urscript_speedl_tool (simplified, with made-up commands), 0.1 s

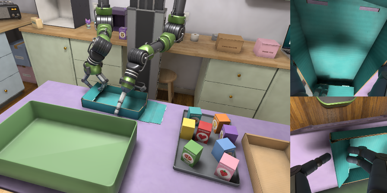R -226 543 835, 11 98 -16, 95 -15 -26, 35, tips 0 -26 129, 12 28 132, -12 24 130. L -74 556 750, -19 98 6, -27 1 -96, 126, tips 0 103 127, 12 -102 128, -12 -101 129. Base. Camera 577, 3 57 82, 100 -6 0

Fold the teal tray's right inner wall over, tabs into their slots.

right: speedl(in_tool([0.008, -0.002, 0.010, 0.62, 0.00, -0.02]), a=5)
right: rq_move(187)
right: set_thumb([0.000, 0.000, 0.000])
right: set_index([0.000, -0.009, -0.009])
right: set_middle([0.000, 0.000, 0.000])
left: speedl(in_tool([0.000, 0.000, 0.000, 0.00, 0.00, 0.00]), a=5)
left: rq_move(0)
left: set_thumb([0.000, 0.000, 0.000])
left: set_index([0.000, 0.000, 0.000])
left: set_middle([0.000, 0.000, 0.000])
set_base([0.000, 0.000, 0.00])
